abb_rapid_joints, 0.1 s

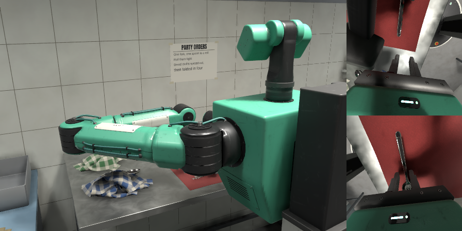R joints 79 23 -88 126 81 -95 18, 377 -26 27, -1 -1 -100, 100 -9 -1, 28. L joints 88 40 -87 137 90 -92 2, 366 123 77, 0 0 -100, -100 9 -1, 28. Torso joints 581. Base. Camera -508 642 567, 85 -46 -27, -48 -87 -3
T_ROB_R: MoveAbsJ [79.0,23.1,-87.7,126.4,81.1,-94.9,18.1], vmax, fine, tool0;
T_ROB_R: g_MoveTo 27.8;
T_ROB_L: MoveAbsJ [87.6,40.2,-86.8,137.2,89.6,-92.3,1.8], vmax, fine, tool0;
T_ROB_L: g_MoveTo 27.8;
Set_torso [581.1];
Set_base [0.0,0.0,0.0];

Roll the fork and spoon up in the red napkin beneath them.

T_ROB_R: MoveAbsJ [79.4,23.2,-87.3,126.6,81.7,-95.1,18.2], vmax, fine, tool0;
